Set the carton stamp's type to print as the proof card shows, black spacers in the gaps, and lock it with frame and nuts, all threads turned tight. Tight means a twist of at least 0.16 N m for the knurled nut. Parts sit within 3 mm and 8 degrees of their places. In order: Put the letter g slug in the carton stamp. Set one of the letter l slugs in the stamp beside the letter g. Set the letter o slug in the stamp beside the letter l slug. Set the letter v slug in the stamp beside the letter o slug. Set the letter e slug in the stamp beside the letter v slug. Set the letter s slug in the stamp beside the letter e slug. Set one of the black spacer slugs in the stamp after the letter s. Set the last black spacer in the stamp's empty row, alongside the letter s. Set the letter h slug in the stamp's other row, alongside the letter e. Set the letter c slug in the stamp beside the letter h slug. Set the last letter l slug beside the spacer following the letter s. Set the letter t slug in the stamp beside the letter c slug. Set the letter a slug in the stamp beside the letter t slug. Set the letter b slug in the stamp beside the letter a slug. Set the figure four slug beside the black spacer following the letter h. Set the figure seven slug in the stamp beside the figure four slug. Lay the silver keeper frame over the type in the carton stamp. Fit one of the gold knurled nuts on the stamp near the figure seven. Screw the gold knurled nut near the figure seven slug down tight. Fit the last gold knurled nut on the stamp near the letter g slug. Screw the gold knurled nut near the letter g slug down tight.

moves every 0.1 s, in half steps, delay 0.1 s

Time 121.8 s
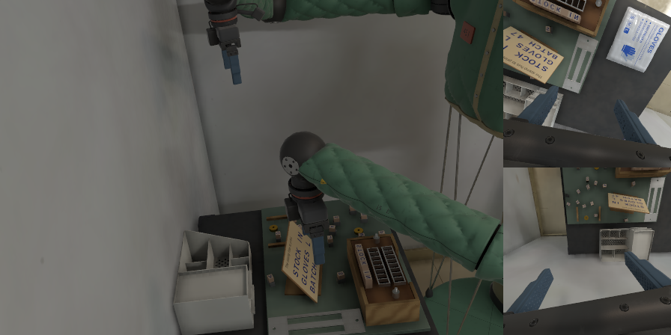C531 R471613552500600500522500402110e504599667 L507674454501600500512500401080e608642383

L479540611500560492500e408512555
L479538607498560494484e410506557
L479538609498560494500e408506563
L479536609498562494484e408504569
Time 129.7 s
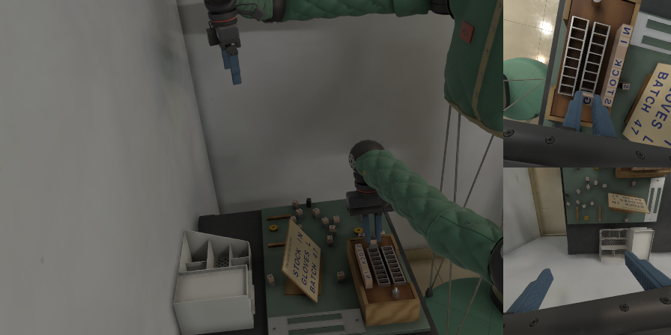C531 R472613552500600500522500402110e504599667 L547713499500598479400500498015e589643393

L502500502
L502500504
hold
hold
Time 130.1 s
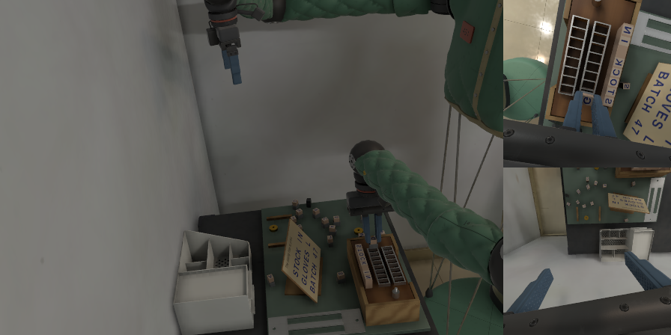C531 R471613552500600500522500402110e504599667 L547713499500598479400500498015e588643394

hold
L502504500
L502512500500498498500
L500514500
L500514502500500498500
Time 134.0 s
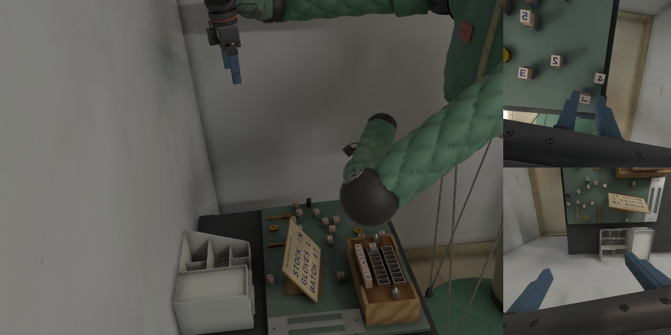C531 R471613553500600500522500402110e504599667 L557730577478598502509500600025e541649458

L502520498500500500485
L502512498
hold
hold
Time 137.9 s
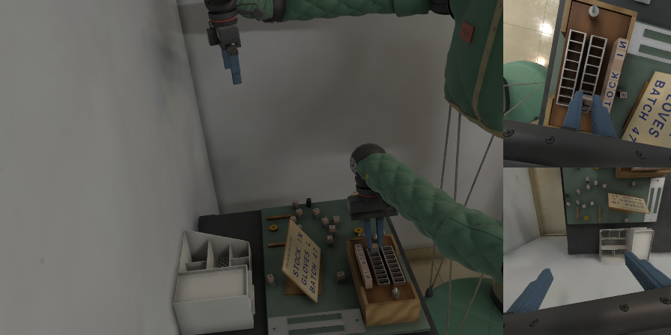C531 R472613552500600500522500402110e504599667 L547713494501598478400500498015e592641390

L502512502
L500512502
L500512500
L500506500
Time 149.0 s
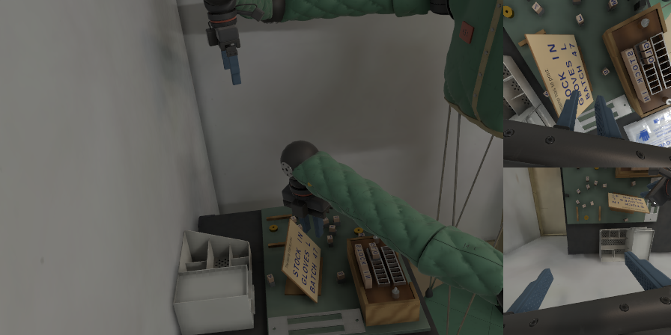C531 R471613552500600500522500402110e504599667 L507697494507599508575500434025e594658399

L388534509494560510500e418488554
L402562507494558510500e435498552
L426584504494552510500e455510547
L454598503496542508500e479522537
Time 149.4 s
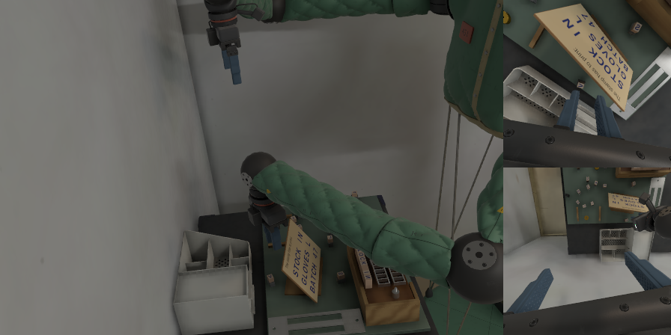C531 R471613553500600500522500402110e504599667 L482710496503600500535499406025e575656411

L480588501498528506500e491526528
L496562498500512504500e497522520
L502534500
L504514500
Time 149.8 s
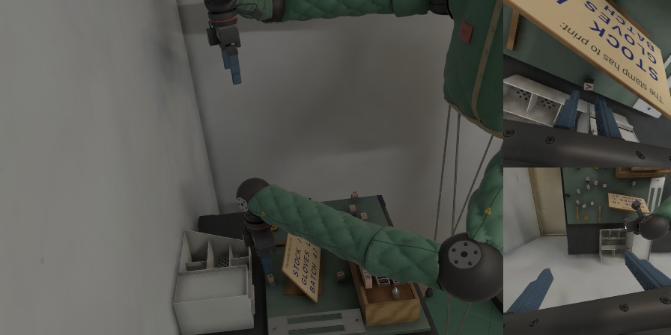C531 R472613553500600500522500402110e504599667 L479725496500600500522499403025e575660414

L502500500500500502500
L502498500
hold
hold
hold
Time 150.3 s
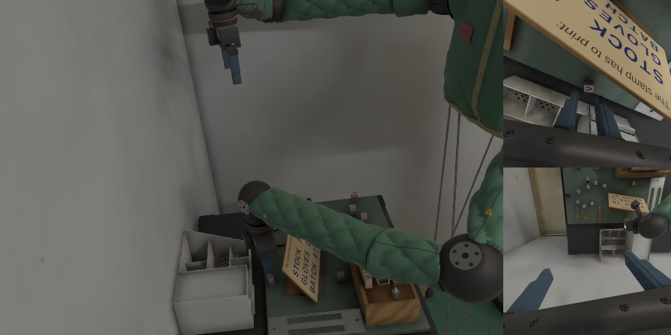C531 R471613553500600500522500402110e504599667 L479725496500600500522500402025e575660414

L502496496
hold
hold
hold
L502506502500498500500
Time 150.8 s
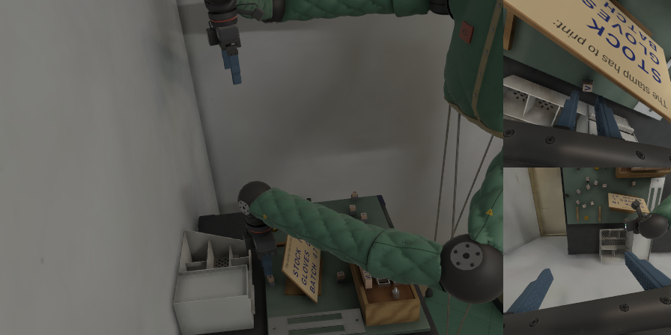C531 R471613553500600500522500402110e504599667 L479725496500600500522500403025e576660414

L504514502500496500500
L504526500502496500500
L502534498
L502530498500498500500
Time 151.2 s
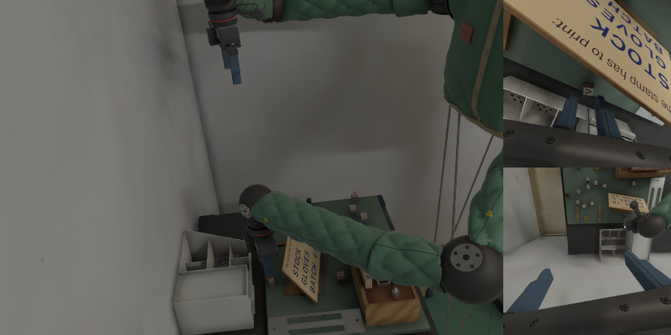C531 R471613553500600500522500402110e504599667 L479729496500600500524500403025e576662415

L502518500500498500485
L502508500500500500500
L502500500
hold
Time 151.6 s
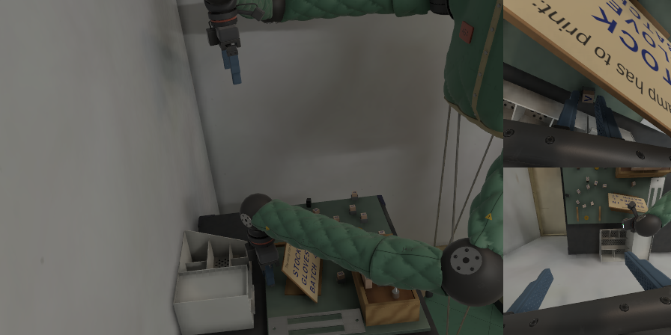C531 R471613553500600500522500402110e504599667 L479734496500600500525500403016e577664416

hold
hold
L502494500
L502482500
L502462500500498500500
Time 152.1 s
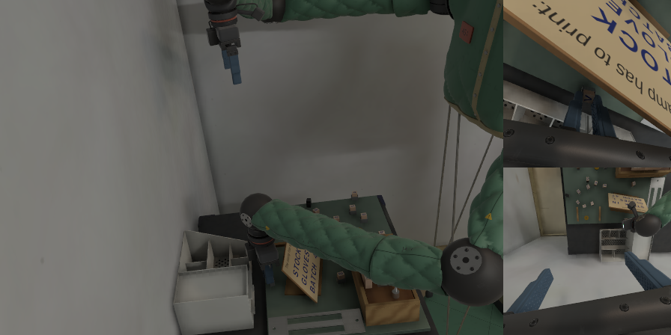C531 R471613553500600500522500402110e504599667 L479732496500600500525500403015e577663416

L506430500500488500500
L512402498500476500500e490472488
L522386497500462500500e495472482
L538382495500450500500e503480480
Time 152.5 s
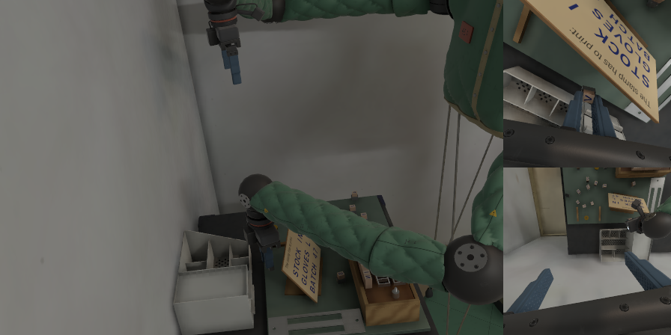C531 R471613553500600500522500402110e504599667 L481713495500600500542501409015e577658411

L566402490500444498500e523492473
L590424487500442498500e541502467
L610462485500442500500e561514462
L620496482500442500500
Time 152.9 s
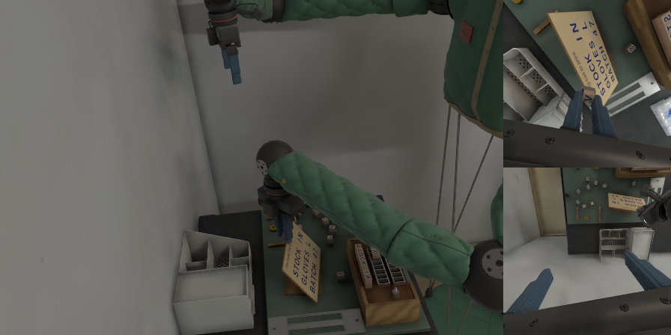C531 R472613553500600500522500402110e504599667 L499697493499600500576501435015e587657403

L628512482500442498500
L626516484500442498500
L622520484500442498500
L622524484500446498500e591514467
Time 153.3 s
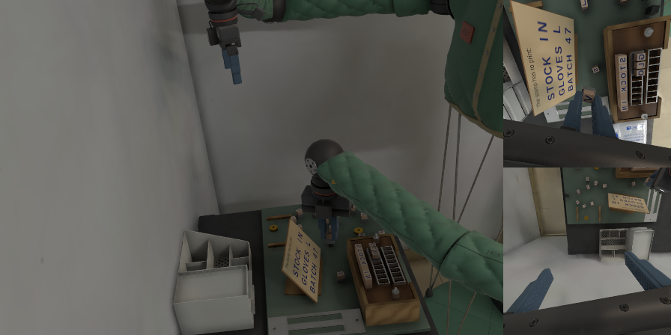C531 R472613552500600500522500402110e504599667 L526700489499600500597500475015e608663394

L614528485500454500500e587506469
L600534487500464500500e579506476
L564536494500480498500
L528530499
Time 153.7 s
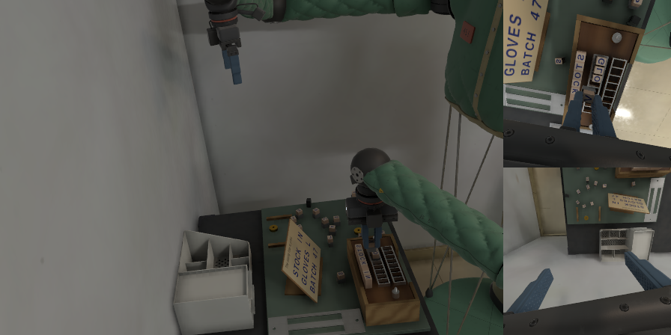C531 R472613552500600500522500402110e504599667 L546708486500600500600500501015e625664388

L510518500500498500500
hold
hold
hold
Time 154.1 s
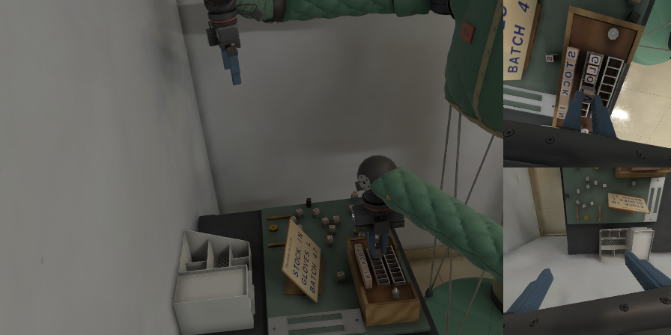C531 R471613552500600500522500402110e504599667 L547710486500600500600500502015e627664388

hold
hold
L500498504
hold
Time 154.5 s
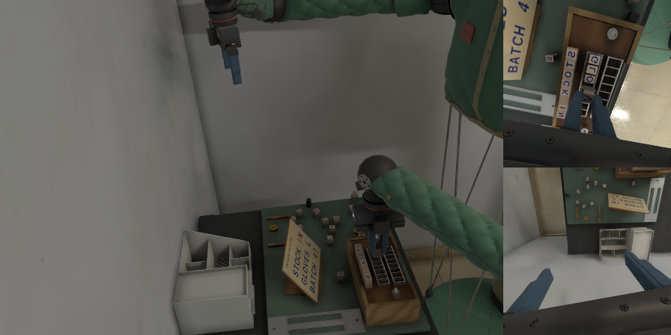C531 R472613552500600500522500402110e504599667 L548710486500600500600500502015e627665388

L500498504
hold
hold
hold
L502506500500496500500
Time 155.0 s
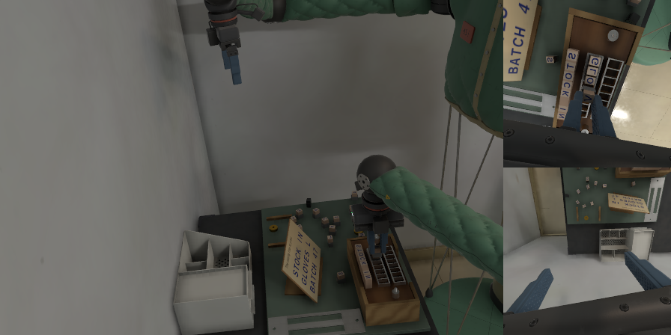C531 R472613552500600500522500402110e504599667 L547710486500600500600500502015e627665388

L502516500500494500500
L502520502
L502520502
L502516502
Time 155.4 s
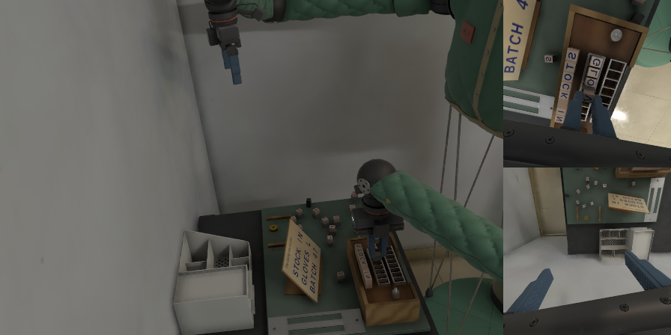C531 R472613552500600500522500402110e504599667 L547714486500600500600500505015e628666389

L502512502
L500510502
L498510502
hold
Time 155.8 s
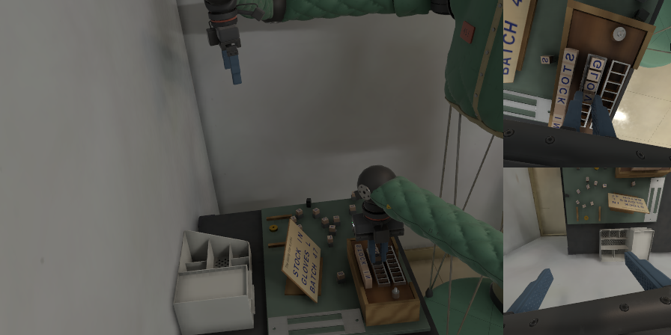C531 R472613552500600500522500402110e504599667 L547717486500600500600500505015e628667390

hold
hold
L500498502500498500510
hold
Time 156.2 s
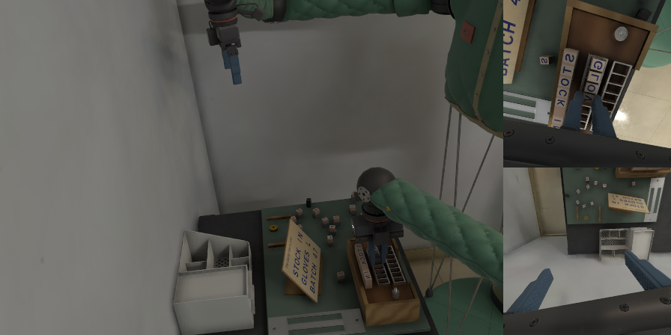C531 R472613552500600500522500402110e504599667 L547718486500600500600500505015e628668390

hold
hold
L502490502
L502476500
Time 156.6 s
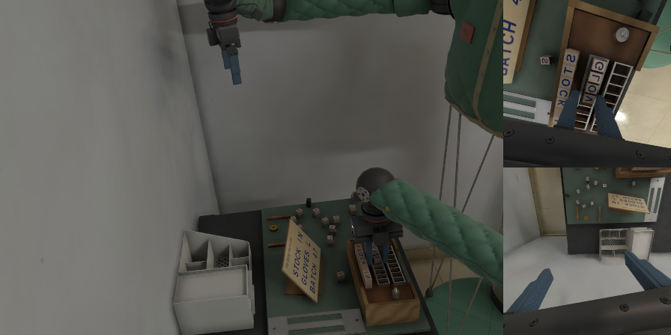C531 R471613552500600500522500402110e504599667 L547718486500600500600500505025e628668390

L502460516500502500500
L505448544500506500500e455506519
L506460574498510500500e437524538
L507486600498514500500e428546560
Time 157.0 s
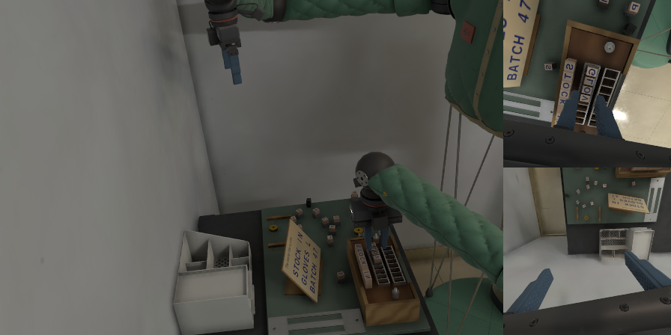C531 R472613552500600500522500402110e504599667 L548709495500600500600500501025e621669394

L507508616500516500500e426558574
L507520618500516500500e430558580
L509524616500518500503e434554584
L509524614500518500500e438550586
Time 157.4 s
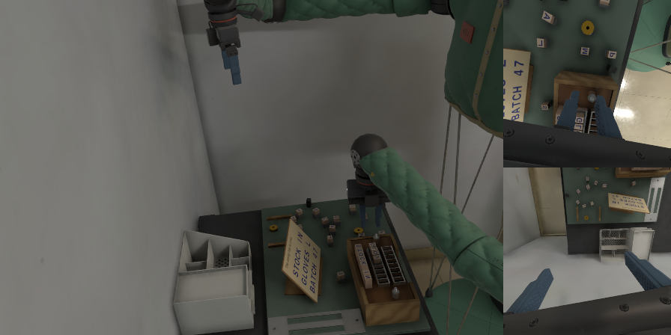C531 R471613552500600500522500402110e504599667 L549712517500600500600500490025e609679406

L509526612500516500500e443544588
L509528614500518500500e447540590
L507534602500516500500e456534581
L507542590502512500500e470530571
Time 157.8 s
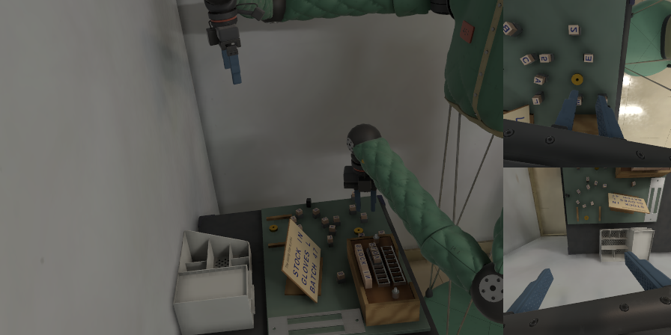C531 R471613553500600500522500402110e504599667 L550719542500600499597500477028e597689426

L508542566502508500500e484524553
L505534530e497514524
L502524508
hold
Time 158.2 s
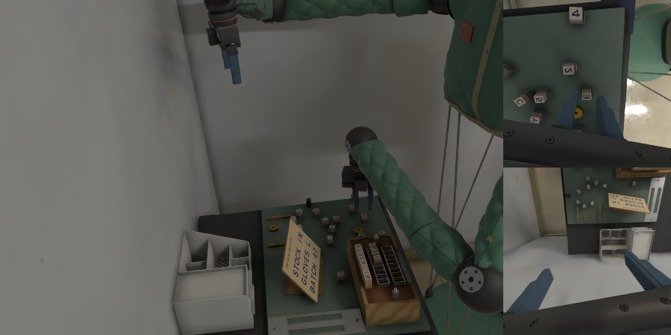C531 R471613553500600500522500402110e504599667 L551728554501600500596499472028e593695438

hold
hold
hold
hold
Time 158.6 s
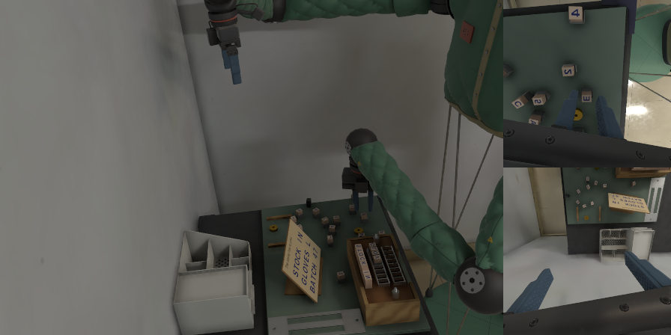C531 R471613553500600500522500402110e504599667 L551729554500600500596500472028e593695438

L502498498
L502498496
L504498496
hold
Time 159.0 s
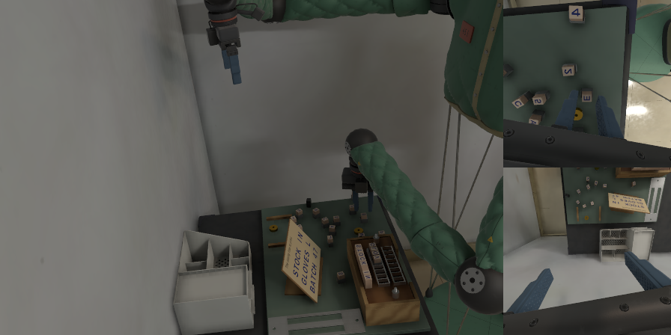C531 R471613553500600500522500402110e504599667 L551729553500600500596500472028e593695437

L502498498
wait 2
L502498498500490500500
L502500498500480502497
L502508498500472502500
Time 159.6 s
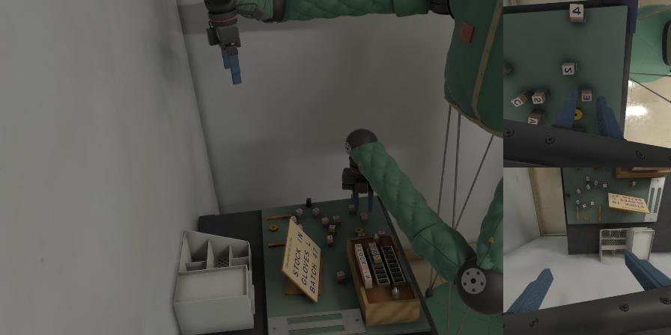C531 R471613553500600500522500402110e504599667 L551729553500600500597500477028e595696438

L500516496500468500500
L500520496500478500500
L502520498500492502485e506502500
L502510500
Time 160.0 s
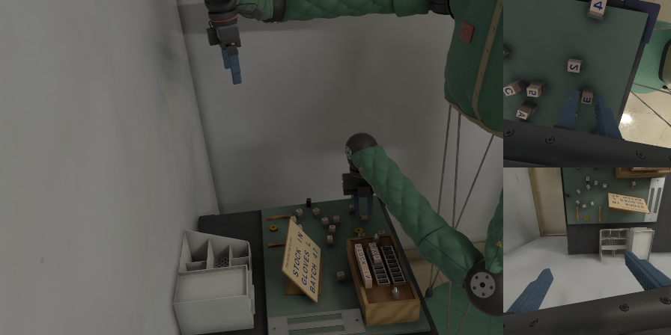C531 R472613553500600500522500402110e504599667 L551733553500600500600500495017e600699439

hold
hold
hold
L502490498
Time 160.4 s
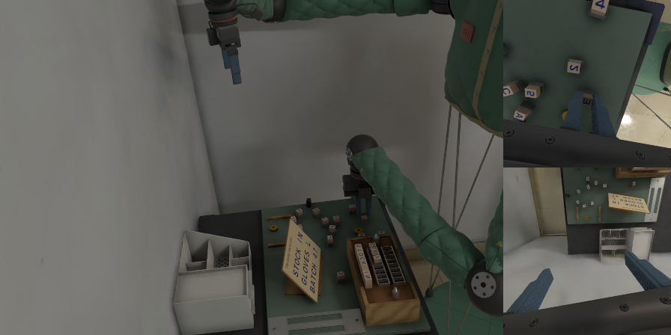C531 R471613553500600500522500402110e504599667 L551733553500600499600500495015e599699439

L502472496502506500500
L502444484500528500500
L501424470500552500500e449444457
L501430454500574500500e446424436
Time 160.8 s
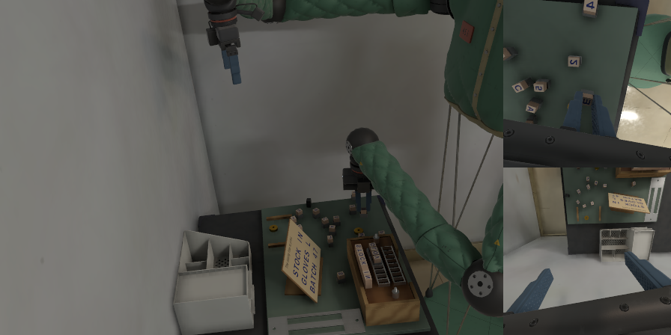C531 R471613553500600500522500402110e504599667 L551722549499600500597501474015e594693434

L500448442500588498500e458416425
L500462434500592498500e470412419
L500470428500594498500e482410419
L498476426500594500500e494412420
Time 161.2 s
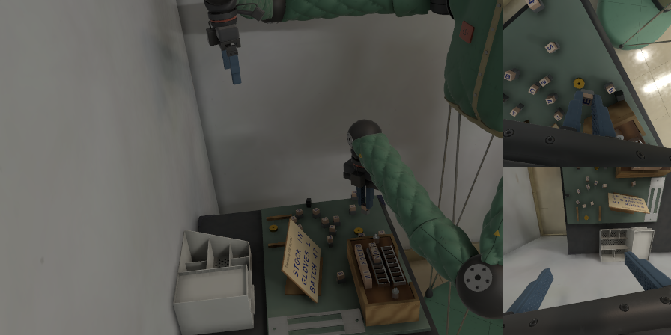C531 R471613553500600500522500402110e504599667 L550713535500600500557500418015e587674416

L498482428500594500500e502414424
L500484426500594500500e510416428
L498484426498594500500e514420434
L498484426498596500500e518420437
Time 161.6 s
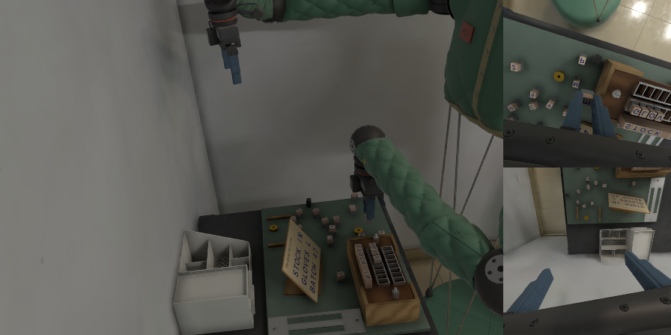C531 R471613553500600500522500402110e504599667 L549710521499600500498500400015e588660404

L500484428500594498500e522422441
L500486428500592498500e528428445
L498486426500596500500e533430449
L496486426500596502500e537432453
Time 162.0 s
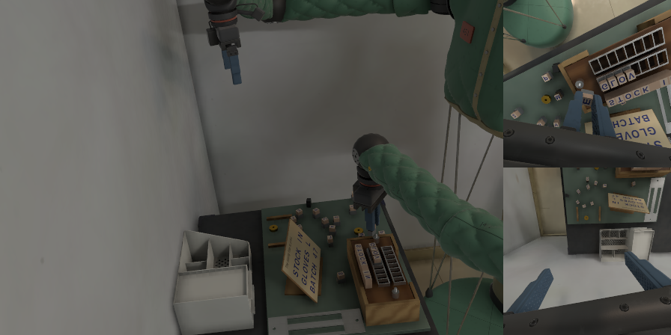C531 R472613552500600500522500402110e504599667 L548707503500600500426500432015e596639387

L498488424498594500500e539438457
L500496422498584500500e545446461
L498506424500572500500
L498516446500546500500
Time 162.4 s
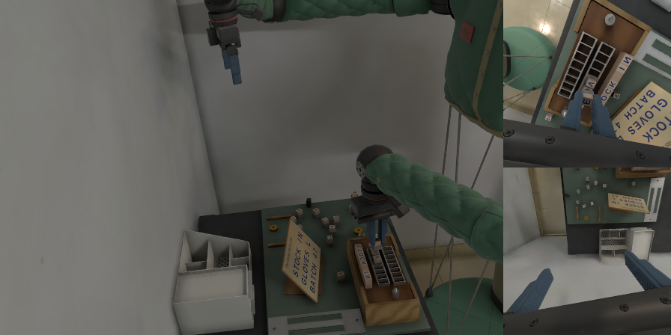C531 R472613552500600500522500402110e504599667 L548707488500600500401500484015e604629380

L501520476498518500500
L500512494
L500504500
hold
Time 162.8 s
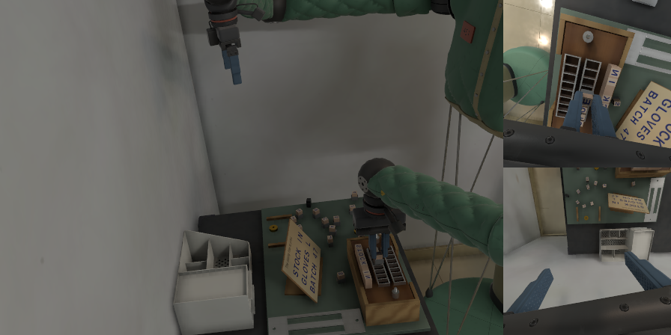C531 R471613552500600500522500402110e504599667 L547710482500600500400500498015e609626377

hold
hold
hold
L502496504
L500496506
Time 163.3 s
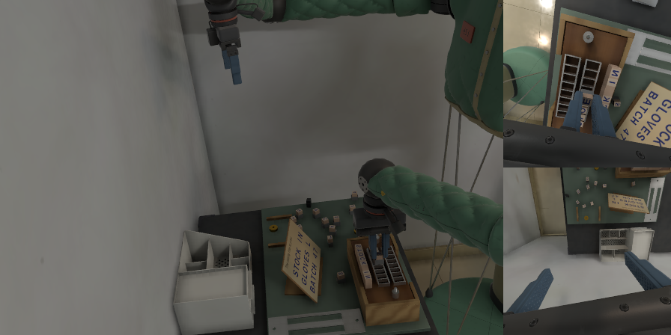C531 R472613552500600500522500402110e504599667 L548710482500600500400500498015e610626377

hold
hold
hold
L500484502
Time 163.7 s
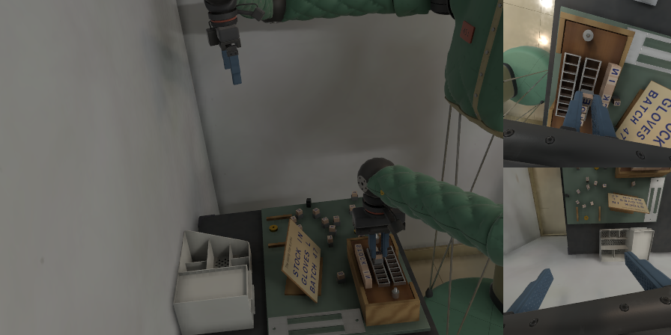C531 R471613552500600500522500402110e504599667 L547710483500600500400500498015e609627377

L490474500
L456480497
L422494494500500498500
L406516495e441506528
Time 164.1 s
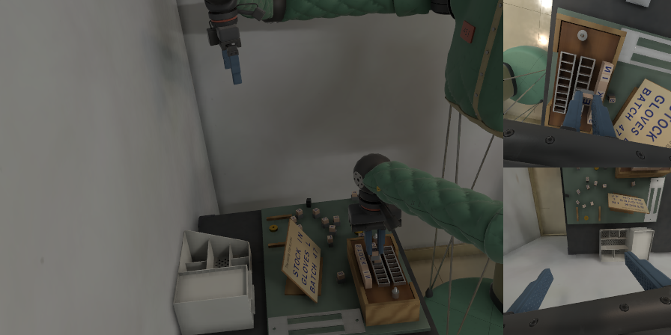C531 R472613552500600500522500402110e504599667 L541707482500600500400500498015e604626378

L404540495e439516534
L420566494500500500500e447530536
L442584496500500500500
L468584497
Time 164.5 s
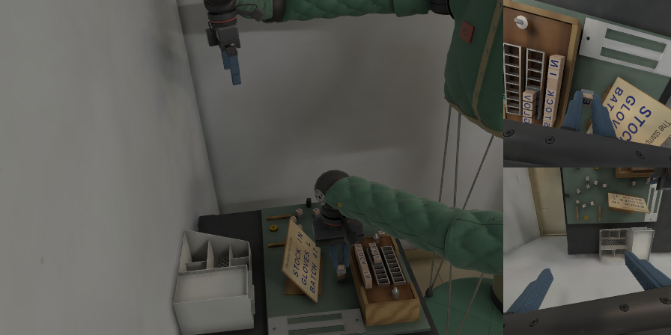C531 R471613552500600500522500402110e504599667 L521719480502600500400502498015e594631385

L490572500
L498550502
L502528502
L502510500
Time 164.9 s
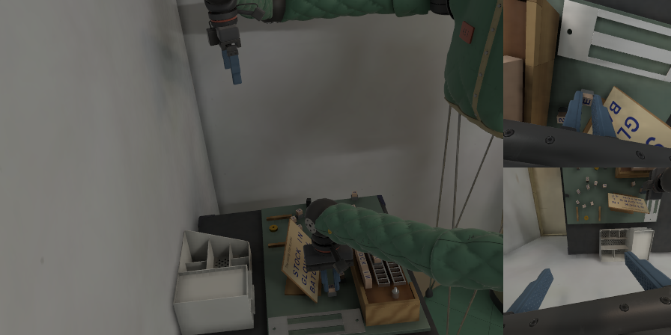C531 R472613552500600500522500402110e504599667 L518733480502600500400502498015e593636388

L502506502
L502506502500500498500
hold
hold
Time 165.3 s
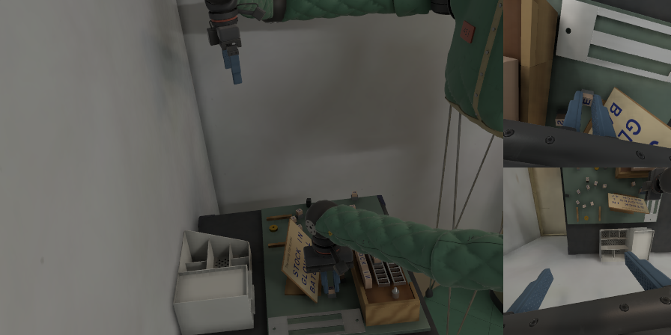C531 R472613552500600500522500402110e504599667 L518733480502600500400502498015e593636388

L502506502500500500510
hold
hold
hold
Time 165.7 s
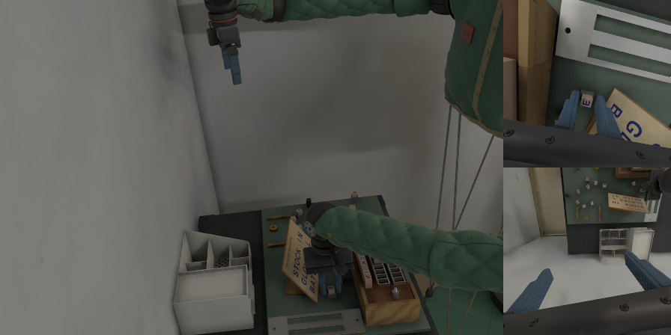C531 R471613552500600500522500402110e504599667 L518734480503600500400503498025e592637388

L504494500
L504484500
L502472500496500500500
L502460496478500503500
